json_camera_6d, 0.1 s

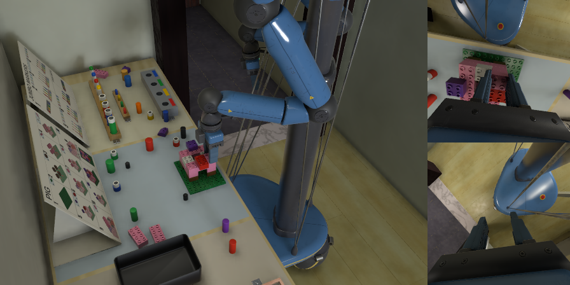R 169 -239 1725, 19 74 65, -4 66 -75, 46. L -10 43 1413, 0 75 66, 39 61 -69, 30. Base. Camera 1056, 0 -75 -67
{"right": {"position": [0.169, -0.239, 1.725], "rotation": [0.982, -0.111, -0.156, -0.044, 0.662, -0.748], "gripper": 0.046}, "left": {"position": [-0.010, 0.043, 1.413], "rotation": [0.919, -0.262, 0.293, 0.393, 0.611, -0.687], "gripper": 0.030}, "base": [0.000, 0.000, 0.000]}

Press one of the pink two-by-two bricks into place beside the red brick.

{"right": {"position": [0.168, -0.239, 1.723], "rotation": [0.981, -0.112, -0.157, -0.044, 0.663, -0.747], "gripper": 0.046}, "left": {"position": [-0.010, 0.044, 1.414], "rotation": [0.920, -0.261, 0.293, 0.392, 0.612, -0.686], "gripper": 0.045}, "base": [0.000, 0.000, 0.000]}
